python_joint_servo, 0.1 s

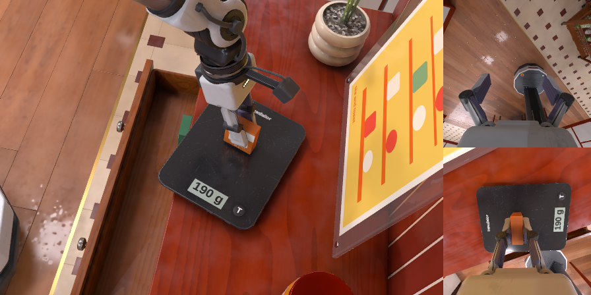R joints 120 27 72 -46 -38 74, 652 -550 967, 14 -31 -94, -91 -42 1, 18. L joints 125 0 68 0 -56 0, 680 247 1051, 0 0 -100, 0 -100 0, 96. Torso joints 719. Camera 327 -845 1658, 35 36 -87, 82 -57 9
right.servo_j([2.088, 0.478, 1.249, -0.796, -0.655, 1.290])
right.gripper.move(0.018)
left.servo_j([2.174, 0.000, 1.185, -0.001, -0.985, 0.000])
left.gripper.move(0.096)
torso.move(0.719)

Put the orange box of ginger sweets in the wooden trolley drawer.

right.servo_j([2.190, 0.485, 1.385, -0.890, -0.647, 1.355])
right.gripper.move(0.011)
left.servo_j([2.177, 0.001, 1.190, -0.001, -0.983, 0.000])
